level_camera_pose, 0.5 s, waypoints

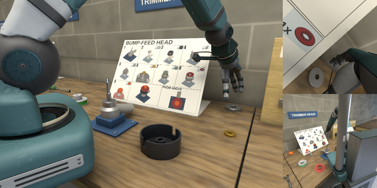R 326 191 634, 13 98 -13, 70 0 72, 96, tips 15 -12 123, 21 106 124, 4 106 125. Base. Camera 263, -1 29 96, 100 2 0
R582548408513598487570500572096t500500500i500500500m500500500 B500500500

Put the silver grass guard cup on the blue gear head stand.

R583557409514598487569500572096
